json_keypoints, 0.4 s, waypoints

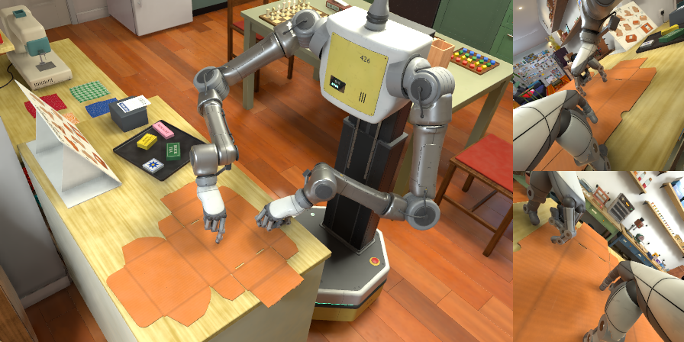R 676 -33 17, 15 -4 -99, 31 95 1, 55, tips 11 1 133, 14 98 135, 7 47 73, -11 44 64. L 523 72 11, 6 -18 -98, -90 42 -14, 27, tips 15 -21 122, 17 -80 124, 7 -47 80, -11 -43 72. Camera 1231 710 1096, -52 -53 -67, -74 68 4
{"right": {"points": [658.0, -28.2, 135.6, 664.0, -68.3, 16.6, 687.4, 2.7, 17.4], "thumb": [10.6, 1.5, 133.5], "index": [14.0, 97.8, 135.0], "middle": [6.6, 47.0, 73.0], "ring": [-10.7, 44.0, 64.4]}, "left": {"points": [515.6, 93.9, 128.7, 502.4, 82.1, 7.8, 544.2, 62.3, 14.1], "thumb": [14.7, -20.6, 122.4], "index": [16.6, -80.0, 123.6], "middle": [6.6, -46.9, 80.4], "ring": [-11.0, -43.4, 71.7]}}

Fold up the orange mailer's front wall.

{"right": {"points": [658.2, -30.5, 116.1, 664.5, -64.5, -2.6, 683.1, -8.0, -2.8], "thumb": [10.6, 6.6, 134.7], "index": [15.8, 95.9, 136.0], "middle": [6.6, 47.4, 72.9], "ring": [-10.8, 44.8, 64.7]}, "left": {"points": [519.9, 93.6, 119.9, 507.1, 81.5, -1.0, 548.0, 62.1, 5.3], "thumb": [14.6, -21.9, 122.5], "index": [16.8, -80.7, 123.4], "middle": [6.6, -47.0, 80.6], "ring": [-11.0, -43.3, 71.8]}}
